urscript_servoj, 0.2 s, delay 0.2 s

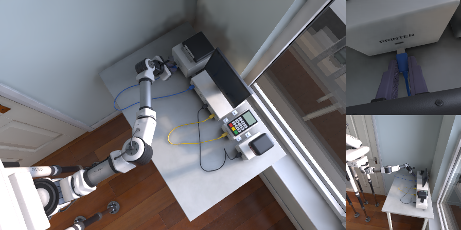R joints 6 103 -107 77 -110 62 74, 902 316 51, 61 5 -79, 10 -99 1, 16. Torso joints 601. Base. Camera 685 -113 1182, 9 19 -98, 89 -46 0
servoj([0.1130, 1.7954, -1.8727, 1.3429, -1.9266, 1.0836, 1.2951])
rq_move(218)
set_torso([0.601])
set_base([0.000, 0.000, 0.0000])

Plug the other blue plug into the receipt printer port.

servoj([0.0951, 1.7826, -1.8716, 1.2895, -1.9169, 1.0747, 1.2584])
rq_move(234)
set_base([0.000, 0.000, 0.0001])
